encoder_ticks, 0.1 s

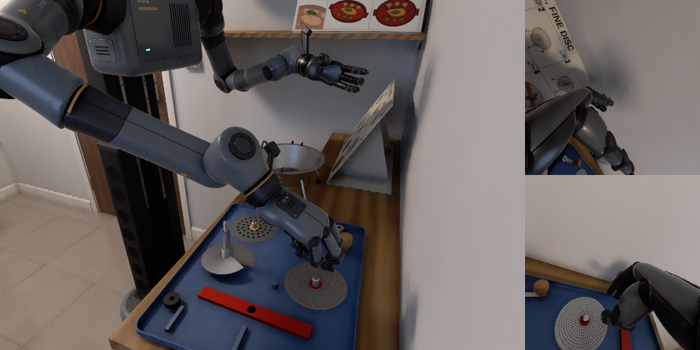R joints 48 61 -79 88 23 -28 89, 671 -242 106, 13 21 -97, 99 -11 10, 30, tips 17 24 123, 26 70 124, 6 70 124, -13 40 67. L joints -13 32 -14 131 9 -25 134, 553 179 354, 58 -79 17, -77 -48 42, 96, tips 17 13 122, 29 -106 123, 6 -107 125, -18 -107 121. Torso joints 821. Base. Camera 810 -637 467, -47 76 -45, 85 52 -1
2595,2743,1150,3044,2313,1727,3064,30,17,24,123,26,70,124,6,70,124,-13,40,67,1905,2409,1884,3539,2152,1765,3578,96,17,13,122,29,-106,123,6,-107,125,-18,-107,121,821,0,0,2048

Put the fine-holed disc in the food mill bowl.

2665,2683,1068,2995,2404,1667,2957,31,17,23,124,26,70,125,6,71,124,-13,40,67,1904,2410,1884,3541,2152,1765,3578,96,17,13,122,29,-106,123,6,-107,125,-18,-107,121,821,0,0,2048
